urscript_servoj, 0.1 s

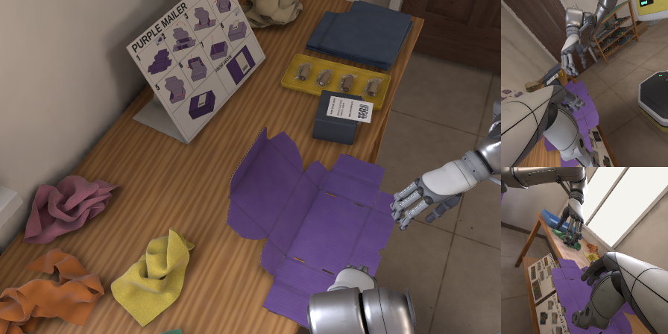R joints 46 41 -47 144 32 -82 49, 512 -19 912, 22 20 -95, 71 64 30, 60, tips 12 13 134, 25 89 135, 6 89 135, -11 89 131. L joints 44 51 -12 112 101 -98 -31, 567 239 920, -1 -3 -100, 0 100 -3, 104, tips 9 10 133, 24 -112 135, 6 -113 135, -12 -113 132. Torso joints 585. Base. Camera 558 686 1832, 28 -58 -77, -90 -43 -1
servoj([0.8096, 0.7090, -0.8173, 2.5108, 0.5632, -1.4243, 0.8556]) # right
rq_move(109) # right
set_thumb([0.012, 0.013, 0.134]) # right
set_index([0.025, 0.089, 0.135]) # right
set_middle([0.006, 0.089, 0.135]) # right
set_ring([-0.011, 0.089, 0.131]) # right
servoj([0.7685, 0.8899, -0.2032, 1.9544, 1.7635, -1.7139, -0.5372]) # left
rq_move(0) # left
set_thumb([0.009, 0.010, 0.133]) # left
set_index([0.024, -0.112, 0.135]) # left
set_middle([0.006, -0.113, 0.135]) # left
set_ring([-0.012, -0.113, 0.132]) # left
set_torso([0.585])
set_base([0.000, 0.000, 0.0000])

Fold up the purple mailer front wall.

servoj([0.6941, 0.6844, -0.8547, 2.5059, 0.3019, -1.3938, 0.8820]) # right
rq_move(108) # right
set_thumb([0.013, 0.013, 0.134]) # right
set_index([0.025, 0.088, 0.136]) # right
set_ring([-0.012, 0.089, 0.131]) # right
servoj([0.8466, 0.7909, -0.3045, 1.8885, 1.6727, -1.6825, -0.5261]) # left
set_middle([0.006, -0.112, 0.135]) # left
set_base([0.000, 0.000, 0.0007])
